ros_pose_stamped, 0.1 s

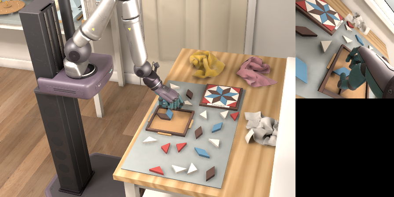R 448 53 34, 0 1 -100, 100 1 0, 22, tips 16 21 106, 17 72 108, 6 43 74, -10 40 66, -21 39 59. Base. Camera 891 -1338 1123, -30 76 -57, 94 32 -7
pose: {position: {x: 0.4483, y: 0.0530, z: 0.0338}, orientation: {x: -0.705, y: -0.709, z: -0.002, w: 0.002}}
gripper: {position: 0.0215}
thumb: {thumb_x: 0.0162, thumb_y: 0.0213, thumb_z: 0.1064}
index: {index_x: 0.0166, index_y: 0.0722, index_z: 0.1076}
middle: {middle_x: 0.0063, middle_y: 0.0434, middle_z: 0.0739}
ring: {ring_x: -0.0097, ring_y: 0.0403, ring_z: 0.0662}
little: {little_x: -0.0215, little_y: 0.0393, little_z: 0.0594}
base: {forward: 0.0000, left: 0.0000, turn_left: 0.000}

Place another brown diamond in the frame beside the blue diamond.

pose: {position: {x: 0.4630, y: 0.1079, z: 0.0468}, orientation: {x: -0.702, y: -0.712, z: 0.001, w: -0.003}}
gripper: {position: 0.0219}
thumb: {thumb_x: 0.0162, thumb_y: 0.0214, thumb_z: 0.1064}
index: {index_x: 0.0163, index_y: 0.0722, index_z: 0.1076}
middle: {middle_x: 0.0063, middle_y: 0.0435, middle_z: 0.0740}
ring: {ring_x: -0.0097, ring_y: 0.0396, ring_z: 0.0657}
little: {little_x: -0.0213, little_y: 0.0393, little_z: 0.0594}
